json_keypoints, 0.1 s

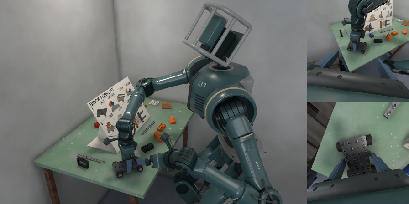R 456 55 31, 4 2 -100, 34 -94 0, 76. L 336 206 172, 51 -70 -49, -85 -48 -20, 110. Base. Camera 355 1020 802, -3 -90 -43, -100 5 -3
{"right": {"points": [451.0, 52.4, 150.6, 439.7, 99.8, 31.0, 472.0, 9.6, 30.5]}, "left": {"points": [274.4, 290.6, 230.8, 280.6, 175.0, 158.5, 391.4, 237.7, 184.6]}, "base": [0.0, 0.0, 0.000]}

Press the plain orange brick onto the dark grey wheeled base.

{"right": {"points": [450.7, 51.4, 159.6, 439.3, 98.9, 40.0, 471.7, 8.6, 39.5]}, "left": {"points": [274.6, 290.7, 230.8, 280.7, 175.1, 158.5, 391.6, 237.8, 184.5]}, "base": [-0.1, -0.1, 0.000]}
